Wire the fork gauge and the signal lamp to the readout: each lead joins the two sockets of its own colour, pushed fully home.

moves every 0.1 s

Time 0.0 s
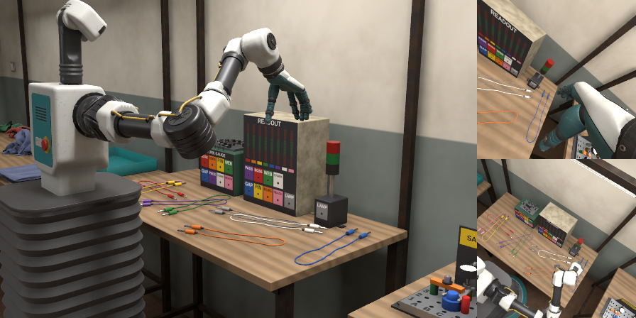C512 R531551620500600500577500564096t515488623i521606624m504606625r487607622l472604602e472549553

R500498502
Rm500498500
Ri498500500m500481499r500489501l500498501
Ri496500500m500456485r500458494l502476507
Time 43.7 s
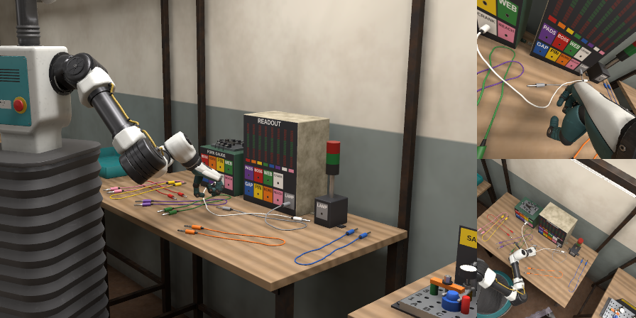C512 R474630694497600507594500534012t517528607i517566608m506543574r490540566l479539560e435577604

hold
hold
hold
hold
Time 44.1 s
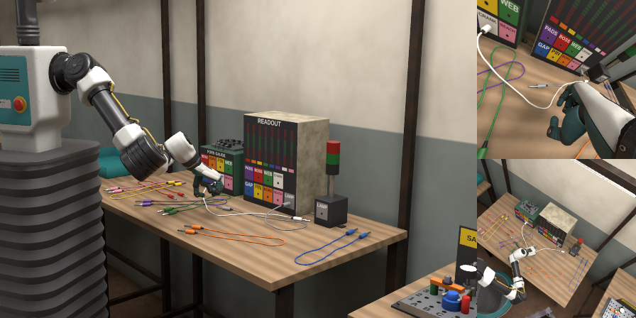C512 R474630695497600506594500534012t517528607i517566608m506543574r490540566l479539560e436575604

hold
hold
hold
hold
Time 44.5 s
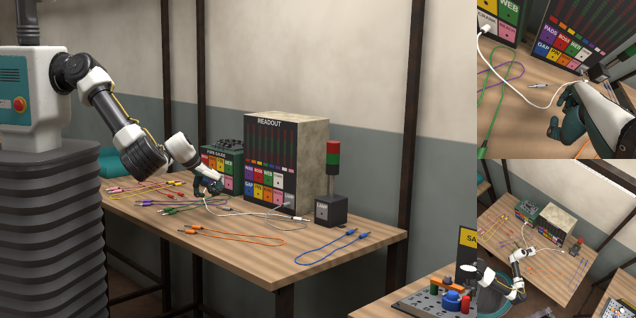C512 R474630695497600506594500534012t517528607i517566608m506543574r490540566l479539560e436576604

R501508506500502500500
R503518511500503500500
R503524514500504500500
R503524515500505499500
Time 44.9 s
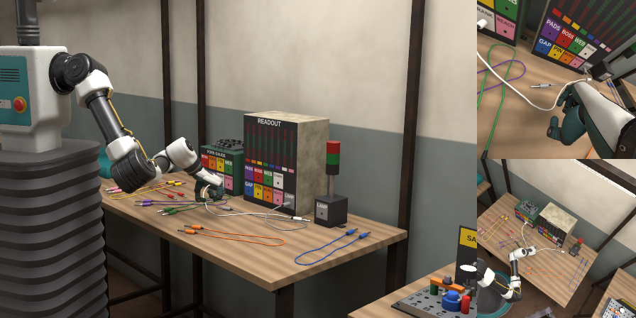C512 R476636699497600507595501531012t517528607i517566608m506543574r490540566l479539560e426587611

R503525514500504499500
R502525512500503499500
R501521506500502500500
R500515502500501500500
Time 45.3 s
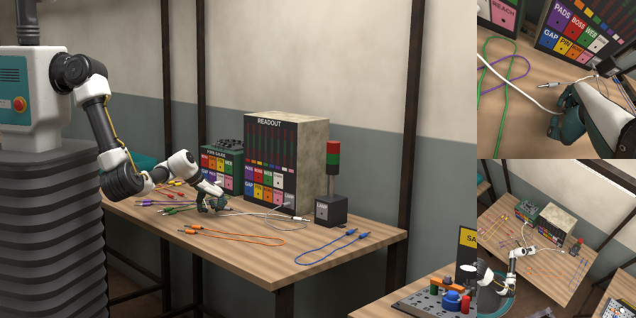C512 R477646703498600507596500526012t517528607i517566608m506543574r490540566l479539560e417596621

R499508501
R499502501
hold
hold
Rt500505500i500496500
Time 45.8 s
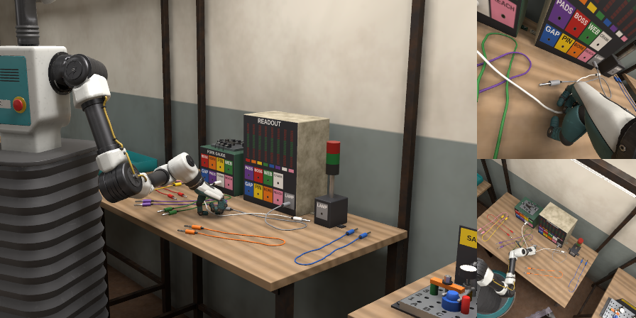C512 R477649703498600507597500526012t517528606i517566607m506543574r490540566l479539560e416596622

hold
Ri501496500
Ri501496500
Ri500496501
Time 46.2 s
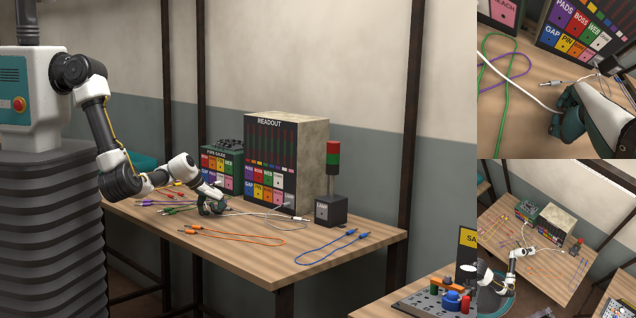C512 R477649703498600507597500526005t517532606i518562607m506543574r490540566l479539560e416597622

Rt501498501i500496501
Rt500496501i500496501
Ri500495500
Rt500498500i500495500
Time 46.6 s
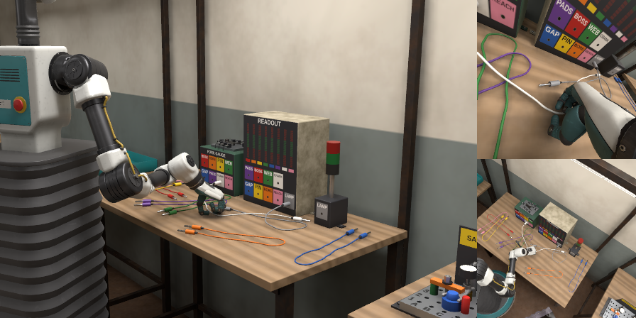C512 R477649704498600507597500526005t517530606i518557608m506543574r490540566l479539560e417597622

Ri500495500
Ri500496500
Rt500502499i500499499
Rt501508498i501495497m500500498r500500498l500500498
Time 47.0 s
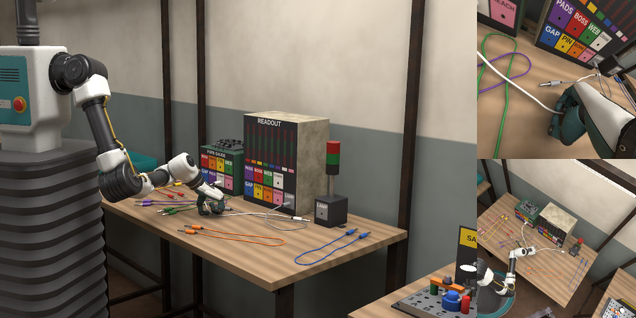C512 R477649703498600507597500526002t517531605i519553607m506543574r490540566l479539560e416597622

Rt502512496i502491495m500500497r500500497l501500497
Rt502511496i502491495m500500497r500500497
Rt501509496i502492496m500500497r500500497l501501497
Rt501509496i502491496m500500497r500500497
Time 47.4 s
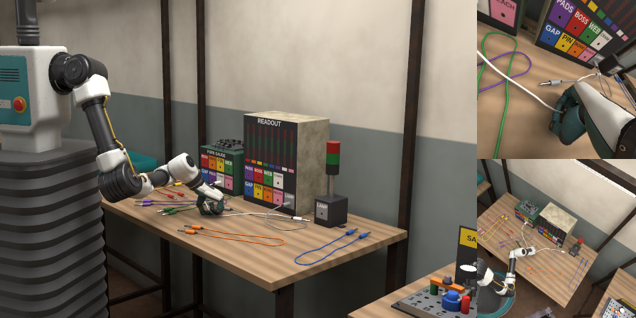C512 R477649703498600507597500526000t518537604i520550605m506543569r490540562l479540556e416597622

Rt501510496m500500497r500500497l500500498
Ri502490495m500500497r500500497l500500498
Rm500500497l500500498
Rm500500497r500501497l500501498
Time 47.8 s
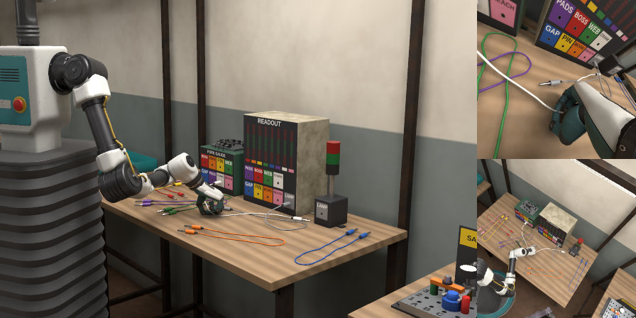C512 R477649703498600507597500526000t518537605i520550606m506543566r490540559l479540553e416597622

Rt500511495i502489494l500501498
Rm500501498
Rr499501499l500501499
Rt501512494m500501499
Rm500501499r500501499
R498499500r500502499
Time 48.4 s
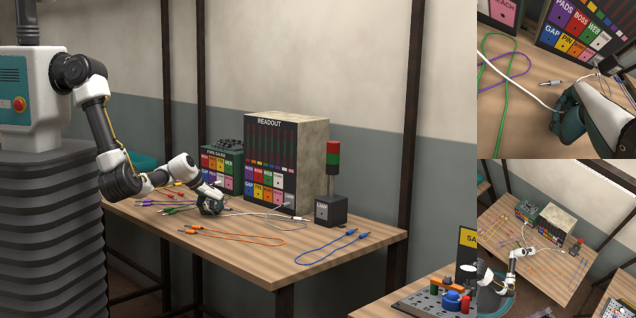C512 R477649703498600507597500526000t518537605i520549606m506544563r490542557l478542551e416597622

R497498499
R496497497
R496495497i502489493
R496494498
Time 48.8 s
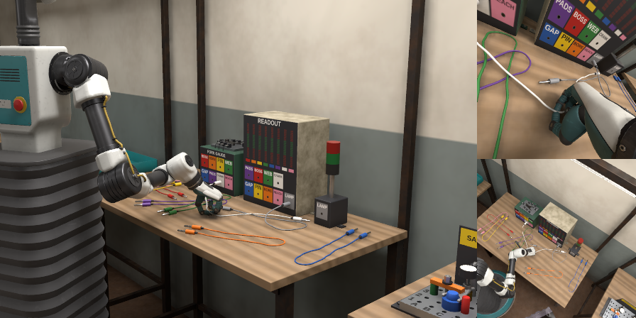C512 R476648702498600507597500526000t518537605i520549607m506545562r490543556l478542551e416596620

R496495498
R496495497
R496496497
R495497497
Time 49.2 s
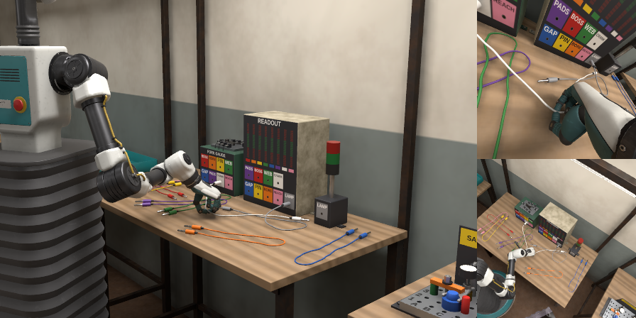C512 R474647701498600507597500526000t518537605i520549607m506545562r490543556l478542551e416595618

R495498497
R495498497
R495498497
R495498496
